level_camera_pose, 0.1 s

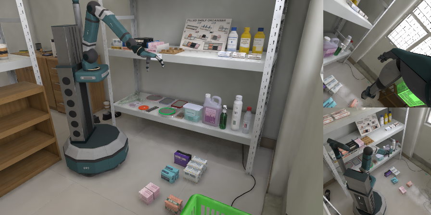R -47 350 1491, 29 95 -12, 88 -31 -35, 96, tips 15 -15 121, 21 109 123, 4 109 124. Base. Camera 1253, 0 40 92, 100 1 0
R488587623529595488588469465096t500500500i500500500m500500500 B500500500

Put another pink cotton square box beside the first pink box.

done
